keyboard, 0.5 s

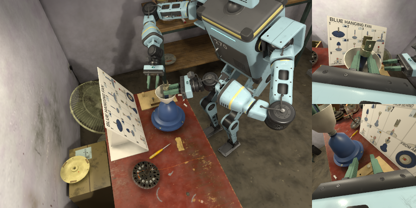R -96 846 905, -13 51 -85, -98 5 18, 36. L -17 739 757, -98 21 4, 4 0 100, 20. Camera 1733, -7 74 67, 100 9 0

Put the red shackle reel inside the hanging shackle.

R> a2 f28 w8 k7 q6 j3 L> x20
